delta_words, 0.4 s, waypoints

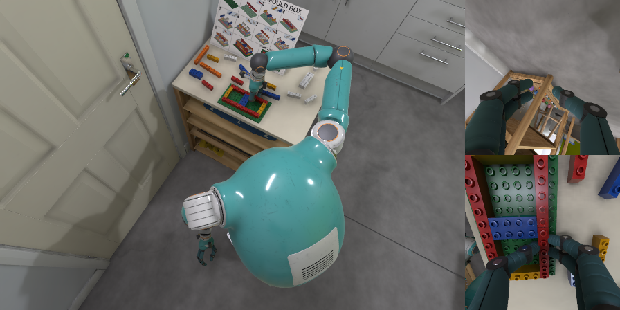R 123 1040 755, 2 100 5, 49 -6 87, 9, tips 0 -12 143, 12 15 145, -12 14 146. L -106 1594 73, 5 66 -75, 79 43 44, 30, tips 0 24 146, 12 -23 147, -12 -23 147. Base. Camera 1828, 2 91 40, 100 -2 0

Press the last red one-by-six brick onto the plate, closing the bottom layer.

R up 3 cw 1 open 8t500496500i500503500m500503500 L away 1 tipnear 1 close 1t500500499i500500500m500500500 B500500500
